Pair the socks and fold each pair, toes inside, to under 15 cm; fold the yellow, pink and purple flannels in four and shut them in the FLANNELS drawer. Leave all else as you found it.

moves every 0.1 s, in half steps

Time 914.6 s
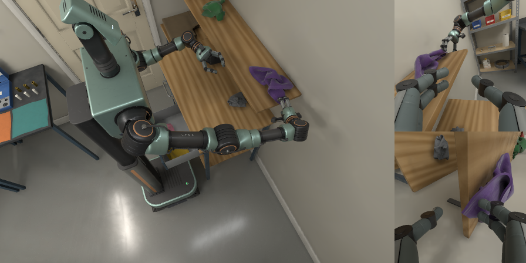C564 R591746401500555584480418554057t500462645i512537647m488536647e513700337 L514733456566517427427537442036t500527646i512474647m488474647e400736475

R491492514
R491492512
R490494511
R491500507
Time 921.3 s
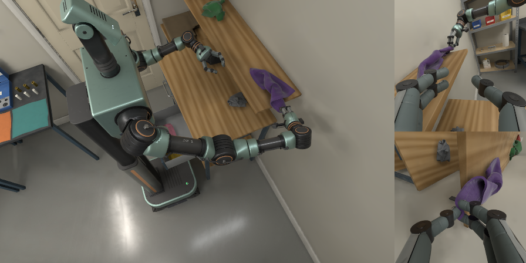C564 R589740390500555584480418554000t500493645i512505646m488504646e510707329 L514733456566517427427537442036t500527646i512474647m488474647e400736475

R495492502t500487501i500515501m500516500
R497494503t500488501i500512501m500514501
R496496505t500495501i500505501m500506501
R494494504t500499500i500501500m500501500
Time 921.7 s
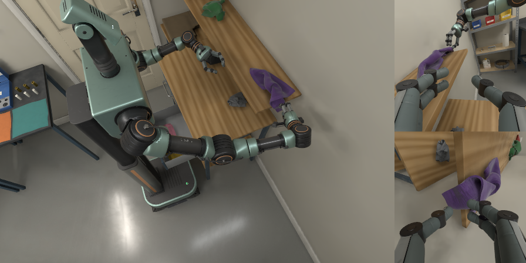C564 R589739391500555584480418554023t500479646i512519647m488519647e510707330 L514733456566517427427537442036t500527646i512474647m488474647e400736475

R495496502
hold
hold
hold
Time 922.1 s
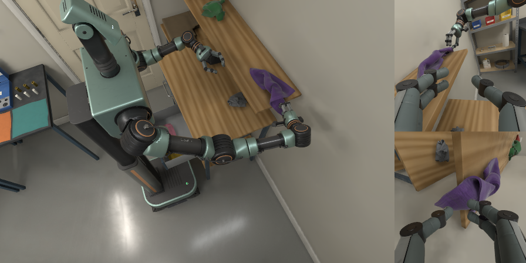C564 R589739392500555584480418554022t500480645i512519647m488519646e510707330 L514733456566517427427537442036t500527646i512474647m488474647e400736475

hold
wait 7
R496496499 L498496499
Re504504501 Le506508502
Re504512501 Le506514507
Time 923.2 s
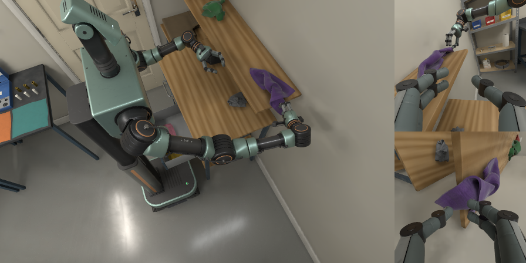C564 R589739392500555584480418554022t500480645i512519647m488519646e510708330 L514732456566517427427537442036t500527646i512474647m488474647e400737476

Re504516501 Le505518508
Re504518501 Le507520509
Re506522500 Le507524511
R496496499e506526500 Le508528514
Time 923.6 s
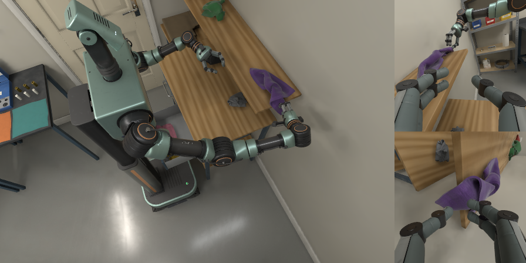C564 R589739392500555584480418554022t500480645i512519647m488519646e510713330 L514733456566517427427537442036t500527646i512474647m488474647e400741478

Re506528500 Le509530516
Re508530501 Le509532516
Re508528501 Le511532517
Re509526503 Le511530517
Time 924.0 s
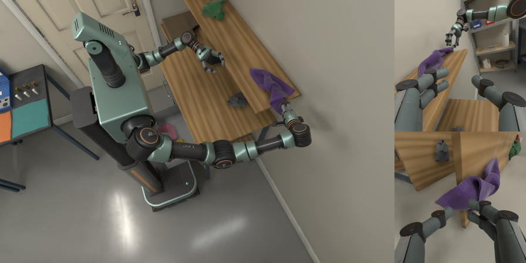C564 R589739392500555584480418554022t500480645i512519647m488519646e511720329 L514733456566518427427537442036t500527646i512474647m488474647e401747482

Re509524503 Le512530515
Re509524503 Le512530515
Re509524503 Le513530516
Re509524503 Le513532516
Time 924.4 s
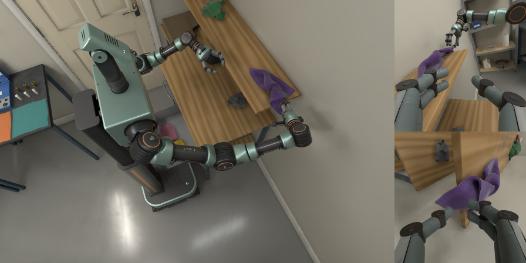C564 R589739392500555584480418554022t500480645i512519647m488519646e512726329 L514732456566518427427537442036t500527646i512474647m488474647e403753485

Re509522503 Le514530514
Re509518503 Le515526512
Re507514505 Le512522509
R498498499e505508504 Le511516506
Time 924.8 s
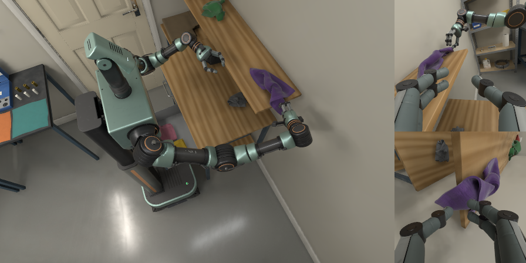C564 R589738392500555584480418554022t500480645i512519647m488519646e514731330 L514732456566517427427537442036t500527646i512474647m488474647e405759488

R496500499e505506504 L496500499
hold
hold
hold
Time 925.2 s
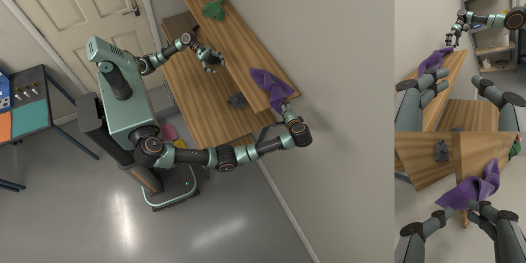C564 R589738392500555584480418554022t500480645i512519647m488519646e514732330 L514732456566517427427537442036t500527646i512474647m488474647e406760489

hold
R499502497502500501500t500499500i500501500m500501500
R502514490513502505500t500491500i500510500m500509500
R506528483523504506500t500482500i500518500m500518500
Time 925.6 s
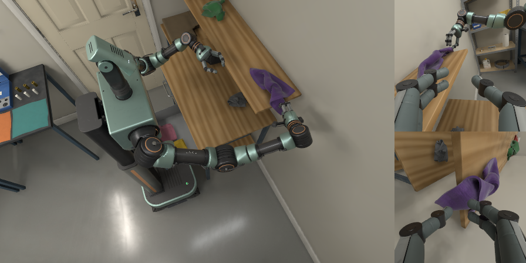C564 R589739391500552586481416551027t500478645i512521647m488521646e514733329 L514733456566517427427537442036t500527646i512474647m488474647e406760489

R508536477529506508500t500482500i500518500m500518500
R508532477531506509500
R508534479531504509500
R507532481531504509500
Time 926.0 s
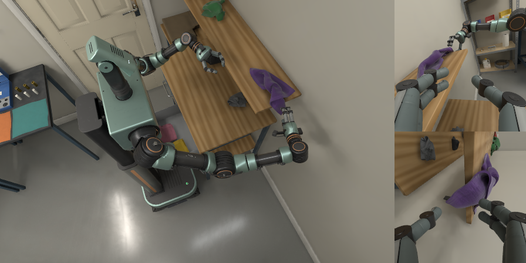C564 R591747387500532595489406532061t500460645i512538647m488538647e512736324 L514733456566517427427537442036t500527646i512474647m488474647e406760489

R505526493531506509500
R502518507529506508500
R499514515528506510500
R499510515526504510500
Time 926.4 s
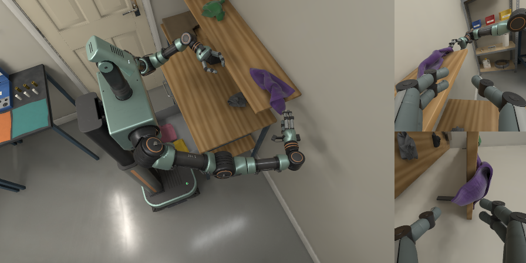C564 R593751388502511599497401511062t500460645i512539647m488539646e512737324 L514733456566517427427537442036t500527646i512474647m488474647e406760489

R494506517517502506500
R490498522
R487496525
R487496525
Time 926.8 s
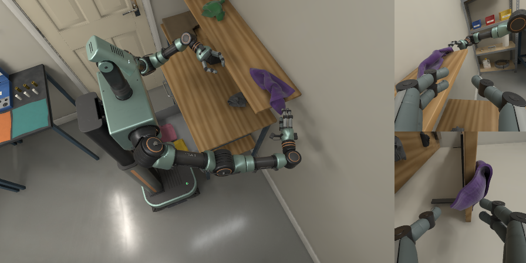C564 R592752392503503600499400504062t500460645i512539647m488539646e511738327 L514733456566517427427537442036t500527646i512474647m488474647e406760489

R487496525
R489496524
R489496524
R490496522
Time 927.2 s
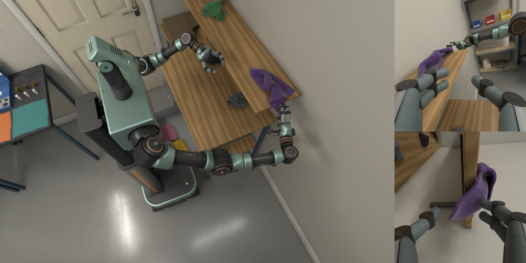C564 R590751398503504600499400504062t500460645i512539647m488539646e510741329 L514733456566517427427537442036t500527646i512474647m488474647e406760489

R491498512
hold
hold
hold
hold
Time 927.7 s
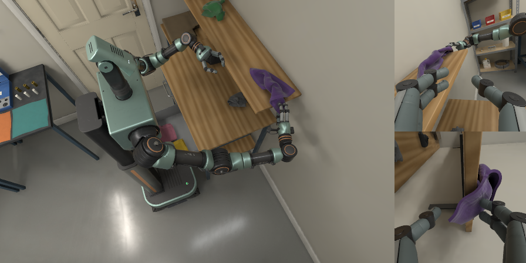C564 R590752399503504600499400504062t500460645i512539647m488539646e509742329 L514733456566517427427537442036t500527646i512474647m488474647e406760489

R498488499t500505500i500495500m500495500
R500480500
R500478500t500505500i500495500m500495500
R498480499t500505500i500495500m500495500
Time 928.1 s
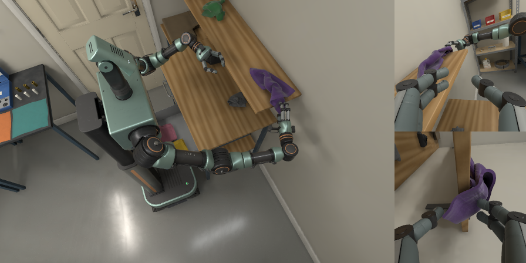C564 R590748399503504600499400504052t500465646i512534647m488534647e509741329 L514733456566517427427537442036t500527646i512474647m488474647e406760489

R496480499t500505500i500495500m500495500
R496482499t500505500i500495500m500495500
R497486497t500505500i500495500m500495500
R498488495t500505500i500495500m500495500
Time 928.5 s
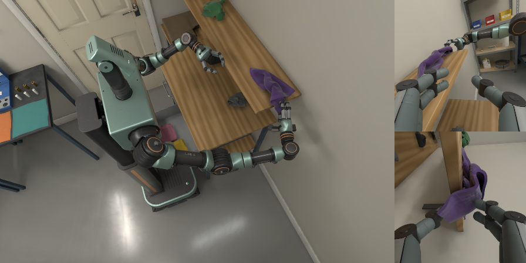C564 R590745399503504600499400504040t500471646i512528647m488528647e509741329 L514733456566517427427537442036t500527646i512474647m488474647e406760489

R498490495t500505500i500495500m500495500
R498492495t500505500i500495500m500495500
R498492493t500505500i500495500m500495500
R500494494t500505500i500495500m500495500
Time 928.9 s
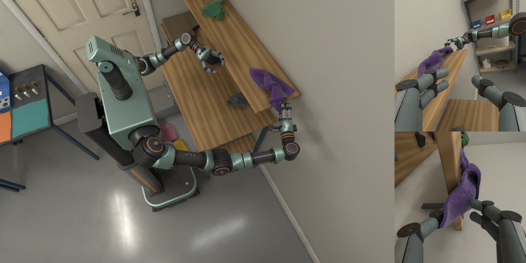C564 R590744398503504600499400504028t500477646i512522647m488522647e509741328 L514733456566517427427537442036t500527646i512474647m488474647e406760489

R500496494t500505500i500495500m500495500
Rt500505500i500495500m500495500
R498498495t500505500i500495500m500495500
Rt500505500i500495500m500495500
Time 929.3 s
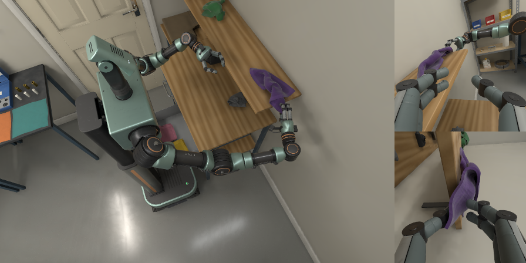C564 R591744397503504600499400504016t500483646i512516647m488516647e510741328 L514733456566517427427537442036t500527646i512474647m488474647e406760489

R497498497t500505500i500495500m500495500
R497500497t500505500i500495500m500495500
R497502497t500505500i500495500m500495500
R497502497t500505500i500494500m500495500
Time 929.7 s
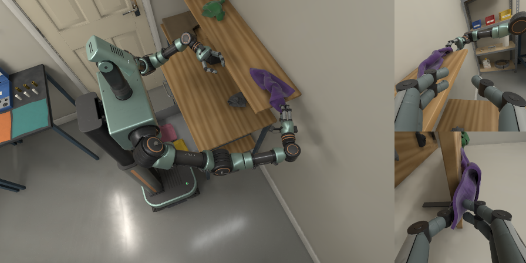C564 R591745397503504600499400504005t500489646i512511647m488511647e510740328 L514733456566517427427537442036t500527646i512474647m488474647e406760489

R496502499t500505500i500494500m500495500
R496502499t500505500i500494500m500495500
Rt500506500i500493500m500494500
Rt500505499i500492499m500493499
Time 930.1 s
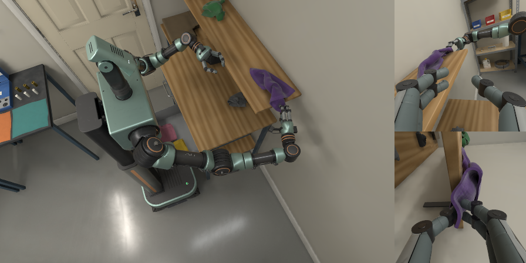C564 R591746397503504600499400504000t500491647i512508649m488508648e510740328 L514733456566517427427537442036t500527646i512474647m488474647e406760489

Rt500502499m500492499
Rt500510496i500491496m500493497
Rt500519491i500485492m500487493
Rt500527486i500479489m500482490
R496496499t500527484i500478488m500480489
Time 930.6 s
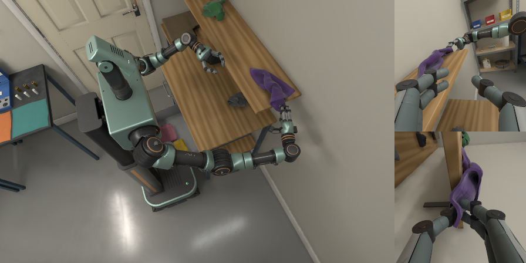C564 R591746397503504600499400504000t500492647i512507648m488506648e510740328 L514733456566517427427537442036t500527646i512474647m488474647e406760489

R496486500
R493476502t500526485
R492470504
R492470504
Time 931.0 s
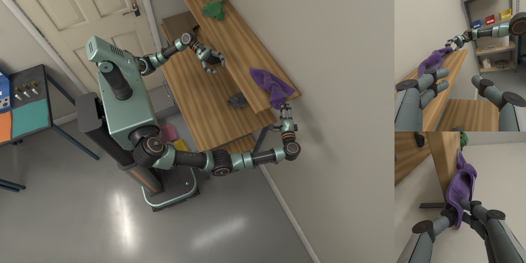C564 R590741398503504600499400504000t500492647i512507648m488506647e509741328 L514733456566517427427537442036t500527646i512474647m488474647e406760489

R493472502
R493472502
R493470502
R492468504
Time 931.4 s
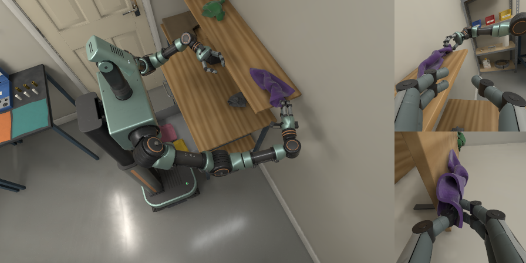C564 R589735399503504600499400504000t500492647i512507648m488506647e509742327 L514733456566517427427537442036t500527646i512474647m488474647e406760489

R485460507
R479452511497500501500
R474450512494500504500
R474446514492500504500
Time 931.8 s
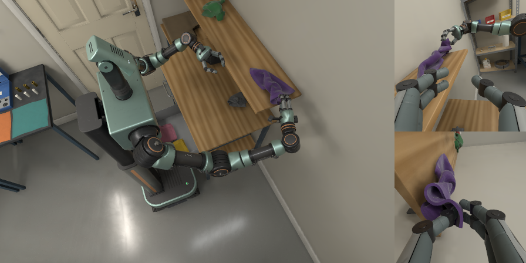C564 R586726401503507600501400507000t500492647i512507648m488506647e508743327 L514733456566517427427537442036t500527646i512474647m488474647e406760489

R474448512493500502500
R476446513495500502500
R476450513494500504500
R476448513494500504500
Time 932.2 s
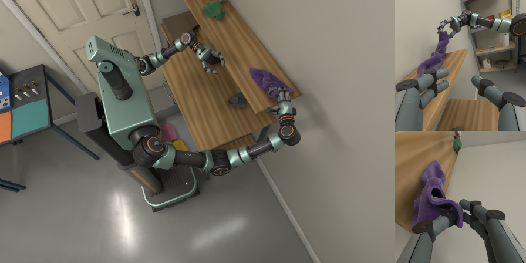C564 R581716404503512599504401512000t500492647i512507648m488506647e508743329 L514733456566517427427537442036t500527646i512474647m488474647e406760489

R476448513495500502500
R474446512495500502500
R474448512493500502500
R474446512494500504500
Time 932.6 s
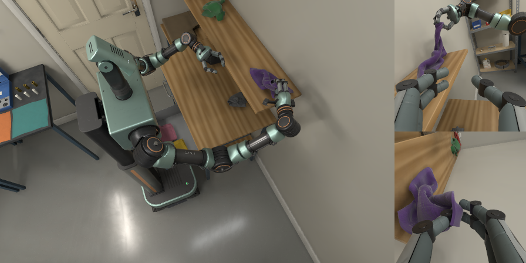C564 R576705407503516599505401516000t500492647i512506648m488506647e510740331 L514733456566517427427537442036t500527646i512474647m488474647e406760489

R471446509497502509500
R465446502499502515500
R462444499500502517500
R462444499501502520500
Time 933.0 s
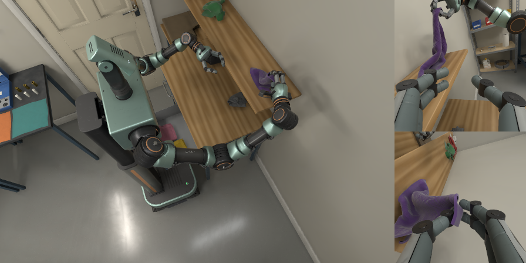C564 R570694408503518598516403517000t500492647i512506648m488506647e511738333 L514733456566517427427537442036t500527646i512474647m488474647e406760489

R461444501501504520500m500481490
R461442501501504520500
R461444501502502518500
R461446501502502518500
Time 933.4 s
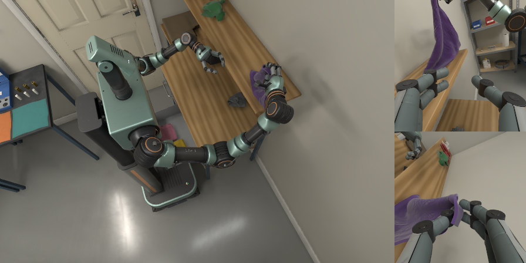C564 R562682408503517598530406516000t500492647i512506648m488506647e513735335 L514733456566517427427537442036t500527646i512474647m488474647e406760489

R461444501501502520500
R464446500500502517500
R477466498500502511500
hold
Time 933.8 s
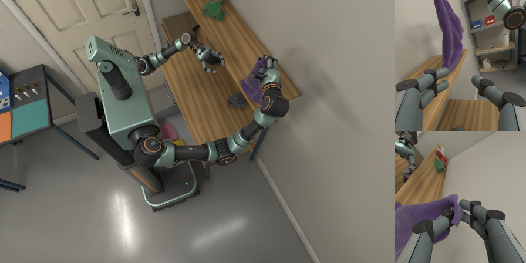C564 R556674409503518598540410515000t500493647i512506648m488506647e514731337 L514733456566517427427537442036t500527646i512474647m488474647e406760489

hold
hold
R497498497
hold
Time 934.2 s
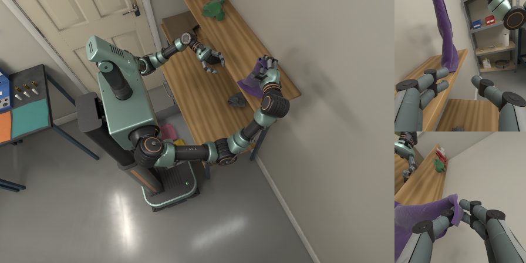C564 R556674409503517598540410515000t500493647i512506648m488506647e514731337 L514733456566517427427537442036t500527646i512474647m488474647e406760489

hold
B492500500
B477499501
B461499501
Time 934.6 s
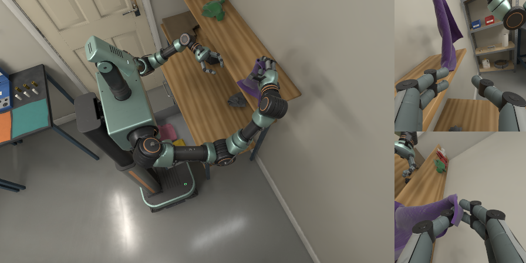C564 R553675408503518598541410515000t500493647i512506648m488506647e511731335 L511734455566518427427536442036t500527646i512474647m488474647e402760488

B451499502
B450499502
B458499502
B473499501
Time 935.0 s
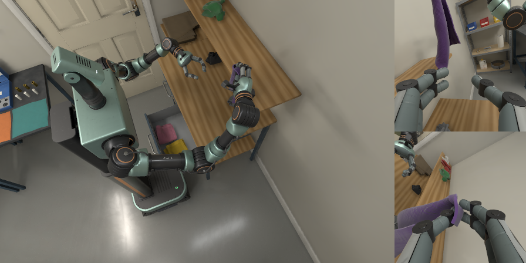C564 R529672399503517599539409515000t500493647i512506648m488506647e493731328 L487731447567517428428538442036t500527646i512474647m488474647e383760481

hold
hold
hold
hold
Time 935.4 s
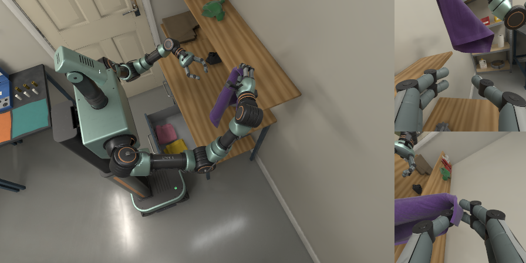C564 R535675401502518598541410515000t500493647i512506648m488506647e491731328 L492734448567518428427536442036t500527646i512474647m488474647e382760479

hold
hold
hold
hold
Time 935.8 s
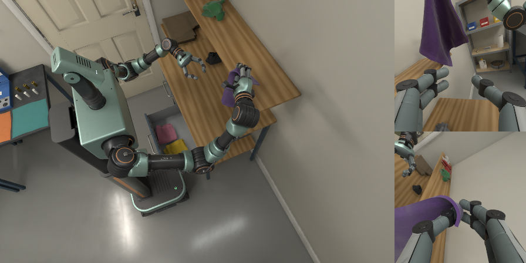C564 R531673400502517598540409515000t500493647i512506648m488506647e491731328 L489732447567517428428537442036t500527646i512474647m488474647e381760480

hold
hold
hold
hold
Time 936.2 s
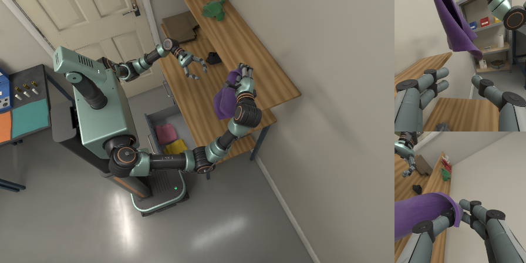C564 R532674400502517598540410515000t500493647i512506648m488506647e491731328 L490733448567517428427537442036t500527646i512474647m488474647e381760479

hold
hold
hold
hold
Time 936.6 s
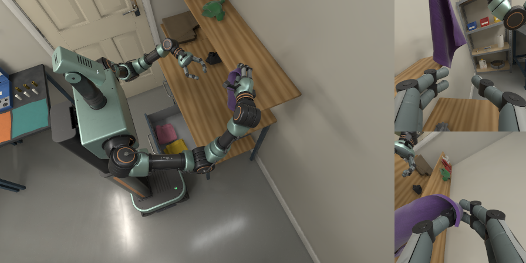C564 R532674400502517598540410515000t500493647i512506648m488506647e491731328 L490733448567517428427537442036t500527646i512474647m488474647e381760479

R493512497496502509500 L500516496
R485524494495506519500 L499532491499500497500
R481532493493508523500 L498540489497500497500
R481532493492508522500 L498540489497500497500
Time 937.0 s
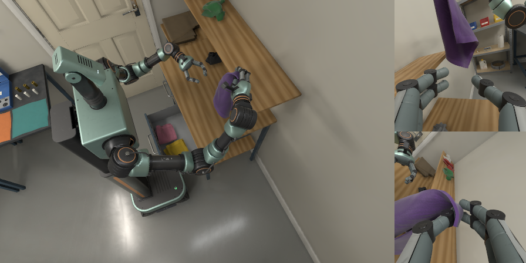C564 R530679399504522598552416516000t500493647i512506648m488506647e489734327 L490739446567515427428537441036t500527646i512474647m488474647e380763476

R483532494492506522500 L500540489496500499500
R485532494493506523500 L500540489496500499500
R485532494493506523500 L499540491499500497500
R483532494492508522500 L499540491499500497500
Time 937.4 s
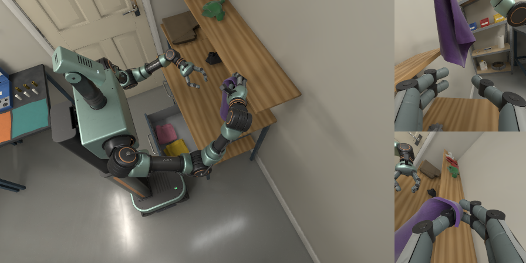C564 R527687398505527596566427518000t500493647i512506648m488506647e487738326 L490748444567513427429537441036t500527646i512474647m488474647e378767470

R482530496492508522500 L500538489497500497500
R482532496492506522500 L500540489
R483532494493506523500 L500540489499502497500
R485532494493506523500 L499540491499502497500
